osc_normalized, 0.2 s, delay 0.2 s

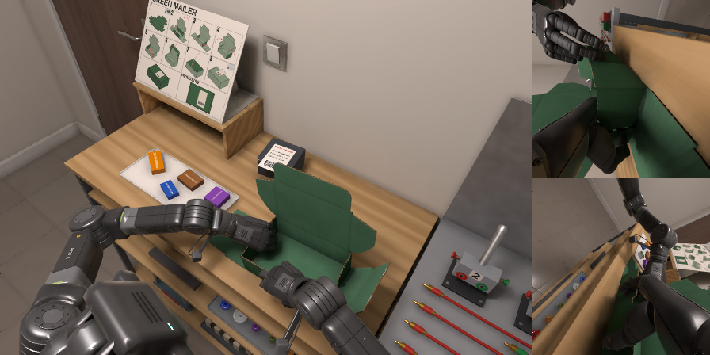R 470 -36 880, 34 1 -94, -3 100 0, 83, tips 15 -3 125, 24 96 126, 7 95 125, -9 40 66, -21 39 60. L 591 108 843, 73 -3 -68, -3 100 -8, 0, tips 17 -34 107, 20 -48 106, 6 -47 65, -10 -43 56, -22 -42 51. Base. Camera 142 -248 1686, 53 44 -73, 63 -77 0

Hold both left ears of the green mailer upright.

[0.002, 0.002, -0.003, 0.000, 0.000, 0.000, -0.73, 0.000, 0.000, 0.000, 0.000, 0.000, 0.000, 0.000, 0.000, 0.000, 0.000, 0.000, 0.000, 0.000, 0.000, 0.000, 0.004, 0.002, 0.016, -0.001, -0.101, 0.001, 1.00, 0.000, 0.000, 0.000, 0.000, 0.000, 0.000, 0.000, 0.000, 0.000, 0.000, 0.000, 0.000, 0.000, 0.000, 0.000, 0.000, 0.000, 0.000]
